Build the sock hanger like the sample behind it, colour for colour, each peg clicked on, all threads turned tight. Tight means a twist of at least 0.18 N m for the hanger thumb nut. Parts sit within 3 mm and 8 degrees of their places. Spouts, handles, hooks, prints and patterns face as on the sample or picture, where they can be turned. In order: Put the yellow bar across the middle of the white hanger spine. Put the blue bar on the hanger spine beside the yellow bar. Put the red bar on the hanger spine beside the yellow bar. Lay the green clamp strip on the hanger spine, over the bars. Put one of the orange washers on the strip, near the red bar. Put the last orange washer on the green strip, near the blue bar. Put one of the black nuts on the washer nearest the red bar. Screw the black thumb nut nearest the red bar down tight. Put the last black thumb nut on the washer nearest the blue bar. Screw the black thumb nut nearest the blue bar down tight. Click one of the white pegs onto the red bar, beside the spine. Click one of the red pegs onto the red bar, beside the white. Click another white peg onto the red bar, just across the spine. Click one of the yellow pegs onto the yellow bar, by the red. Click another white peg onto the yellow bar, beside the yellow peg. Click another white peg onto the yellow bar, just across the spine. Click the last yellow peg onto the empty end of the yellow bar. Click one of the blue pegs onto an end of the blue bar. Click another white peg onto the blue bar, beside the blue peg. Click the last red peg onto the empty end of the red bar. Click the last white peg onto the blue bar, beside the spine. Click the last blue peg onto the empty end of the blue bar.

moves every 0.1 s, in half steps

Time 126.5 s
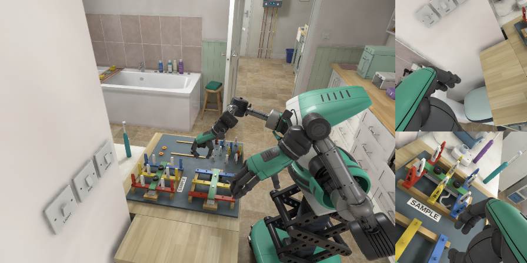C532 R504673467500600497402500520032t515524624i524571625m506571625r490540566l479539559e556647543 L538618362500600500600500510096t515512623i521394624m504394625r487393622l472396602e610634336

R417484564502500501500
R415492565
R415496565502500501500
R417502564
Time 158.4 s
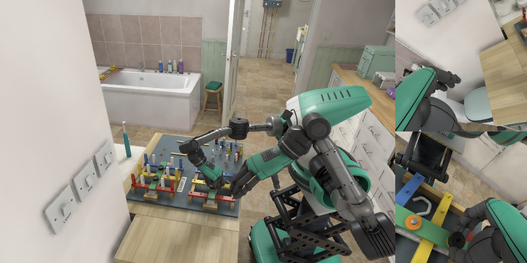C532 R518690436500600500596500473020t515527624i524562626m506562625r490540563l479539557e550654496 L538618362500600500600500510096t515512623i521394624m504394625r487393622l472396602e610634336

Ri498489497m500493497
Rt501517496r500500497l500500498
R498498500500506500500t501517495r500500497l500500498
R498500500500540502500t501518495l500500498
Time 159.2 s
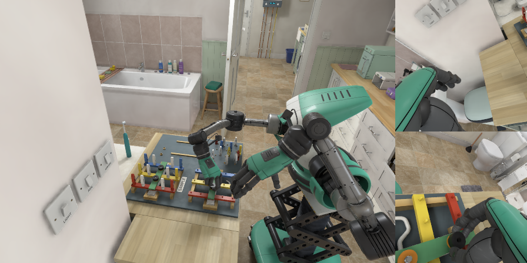C532 R518690436500600502548502412019t514528624i525562626m506562625r490541557l479541552e548657520 L538618362500600500600500510096t515512623i521394624m504394625r487393622l472396602e610634336

R498504500498612500500t504521494m500490496
R500504500498608500500i497487496m500491496r500501499l500501499
R500504500498604500500e524454556
R500502500498600500500
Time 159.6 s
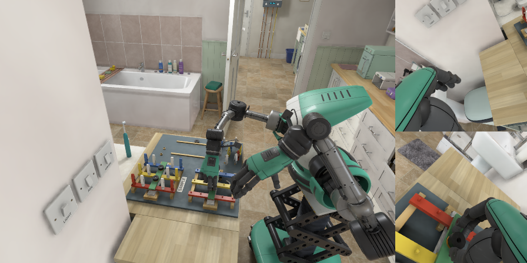C532 R518691436500600501481501402019t515528624i524561626m506562625r490542556l478542551e553650536 L538618362500600500600500510096t515512623i521394624m504394625r487393622l472396602e610634336

R500502500498596500500r500502499
R500504500498598500500
R500504500500600500500e502448467
R502502500500604500500
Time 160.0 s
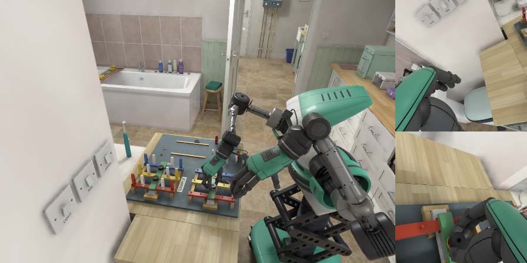C532 R517691436501600500415500447019t514528625i524561626m506562625r490543556l478542551e555639535 L538618362500600500600500510096t515512623i521394624m504394625r487393622l472396602e610634336

R502502500502608500500e493460421
R502502500502610500500
R502504500502610501500e495476398
R502504500502610501500
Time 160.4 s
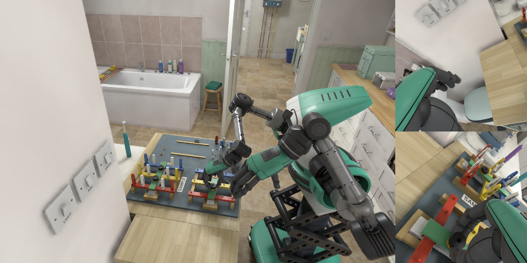C532 R517691436500600500401500515019t514528624i524561626m506562625r490543556l478542551e553632518 L538618362500600500600500510096t515512623i521394624m504394625r487393622l472396602e610634336

R502502500502612500500t505522494e500502395
R502504500501612498500t503513497i499492498m500495498e507506397
R502504500501610498500t501502500i500499500m500499500e505528406
R504502499502596500500t500499500i500501500m500501500
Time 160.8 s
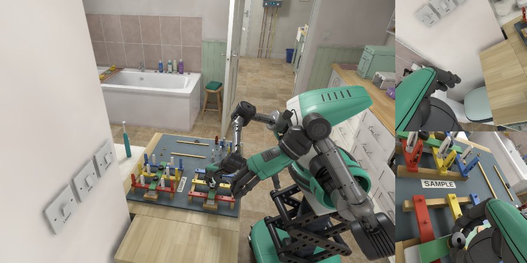C532 R517691436500600500443500582020t514527625i525562626m506563625r490543556l478542551e554634497 L538618362500600500600500510096t515512623i521394624m504394625r487393622l472396602e610634336

R501500498502560500500t500499500i499502500m500501500e508514451
R502500500501508498500t501498500i499502500m500502500
R504496499500448498500t501498500i500502500m500502500
R502496500500408500500t501495500i500509499m500506500r500498502l500499502e497468569
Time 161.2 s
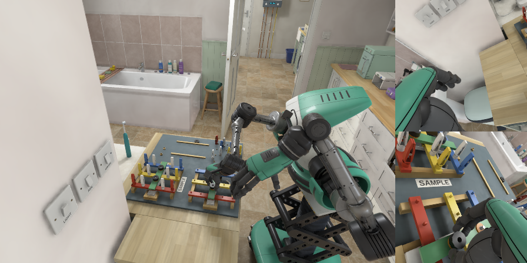C532 R517690436500600500443500582026t514524625i524565626m506566625r490543556l478542551e554635495 L538618362500600500600500510096t515512623i521394624m504394625r487393622l472396602e610634336

R502496500500392500500t501497500i500509499m500507500r500499504l500499503
R502498500500388500500i500506499m500505500r500498507l501498506
R500500500500388500500t500501500i500501500m500501500l500499504
R499500502500390500500i500498500r500500504l500500503
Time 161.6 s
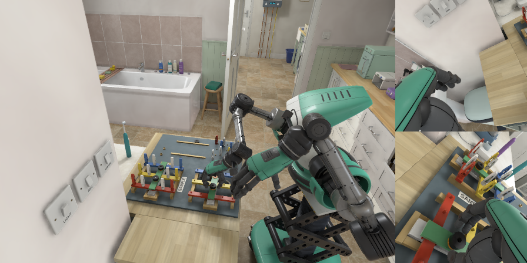C532 R517690436500600501401500513035t515522625i524572625m506572625r490541562l478540556e553632514 L538618362500600500600500510096t515512623i521394624m504394625r487393622l472396602e610634336

R500500502500390500500r500500502l500500502e505522600
R502498500498390500500r500500502
R500498500498392500500
R499500502500396500500r500500502l500500501e505546561
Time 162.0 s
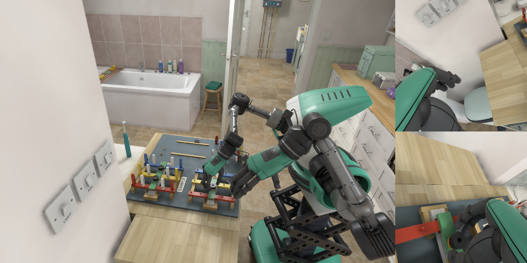C532 R518690436500600501416500445033t515523625i524571625m506571625r490541564l478540558e554638533 L538618362500600500600500510096t515512623i521394624m504394625r487393622l472396602e610634336

R496500501500400498500r500499501
R498500500500404498500r500499501
R498500500500404498500e488546493
R498500500500404498500l501499501e486538477
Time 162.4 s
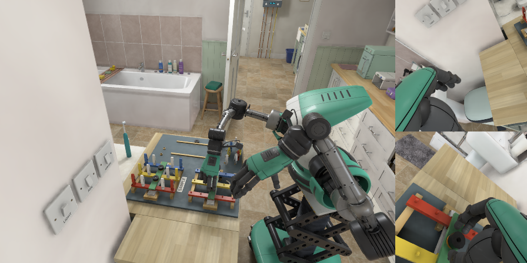C532 R518690436500600502483501402033t515523625i524571625m506571625r490540566l478540559e553648537 L538618362500600500600500510096t515512623i521394624m504394625r487393622l472396602e610634336

R498500500500400498500
R500500500500394498500
R500500498500390500500e478522406
R500500498500388500500t500502499
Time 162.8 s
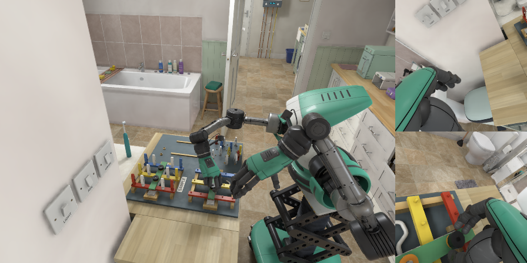C532 R517690436500600501557501418033t515523625i524571625m506571625r490540566l479539560e549655523 L538618362500600500600500510096t515512623i521394624m504394625r487393622l472396602e610634336

R502500500500388500500t500507499i500495500m500495500
R502502500500388500500e507486366
R502500500502416500500t500504500i500495500m500495500
R502496500502460501500t500498500i500495500m500495500
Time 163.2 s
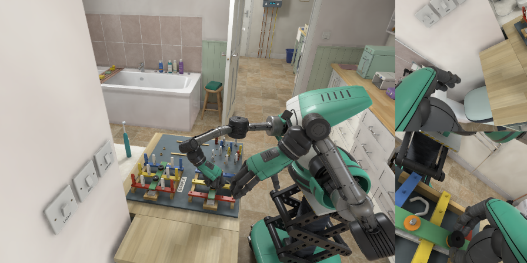C532 R517690435501600499595499469024t515527624i524566625m506566625r490540566l479539560e549653498 L538618362500600500600500510096t515512623i521394624m504394625r487393622l472396602e610634336

Ri500499500m500495500
R501500504m500495500
Rt500501500i499498500m501500500
Rt501508499i499495499m500498499r500500499l500500499
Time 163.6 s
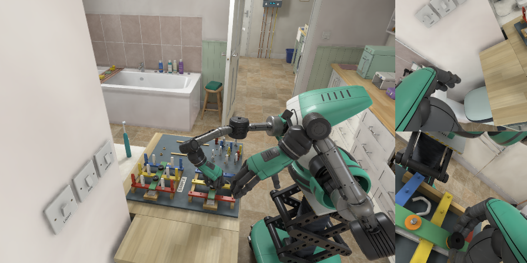C532 R518690436500600500596500473024t515525624i524564626m506563626r490540566l479539560e550653497 L538618362500600500600500510096t515512623i521394624m504394625r487393622l472396602e610634336

R498500500502528500500t501511498i499494499m500497498r500500497l500500497
R498502500502572500500m500495498l501500497
R499502502500602500500t502511497i499494498m500494498r500500497e491510626
R499502504499610502500t502513497i499492498m500494498r500500497l501501497
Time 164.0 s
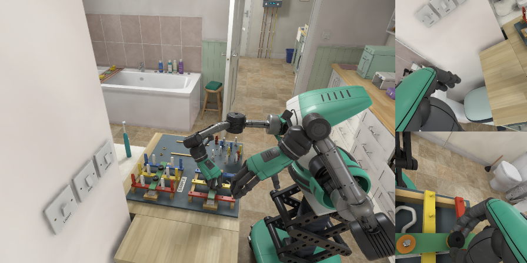C532 R517690436500600501568501427021t514528624i524564626m506563625r490540563l479539556e548655511 L538618362500600500600500510096t515512623i521394624m504394625r487393622l472396602e610634336

R500504502498610500500t503514496i499491497m499493497
R500504502498610500500t503516496i498490497m499491497r500500497l500500498e520486602
R500504502498608500500t504518495i498490497m500491497r500500497l500500498
R502504501498604500500m500492497l500500498e526452563
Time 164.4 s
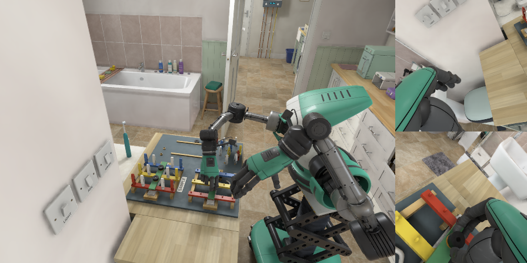C532 R517691436500600501505501400020t514528624i524563625m506562625r491540560l479540554e551652533 L538618362500600500600500510096t515512623i521394624m504394625r487393622l472396602e610634336

R502504500498602500500r500501498l500501498
R502504500498598500500
R504504499498596500500
R504504499500600500500r499501499l500501499e507444469
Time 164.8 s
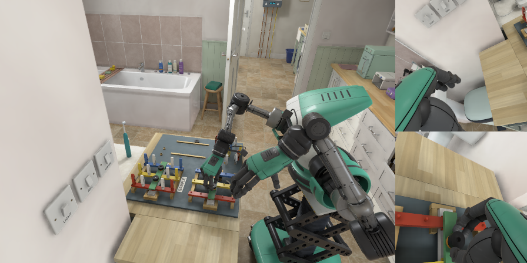C532 R517691436500600500431500428019t513528624i524563625m506562625r491541558l479541552e555640537 L538618362500600500600500510096t515512623i521394624m504394625r487393622l472396602e610634336

R502504500500604500500
R501504498500608500500e498450426
R501504498502610500500t505518495r500501499
R501504498502610500500
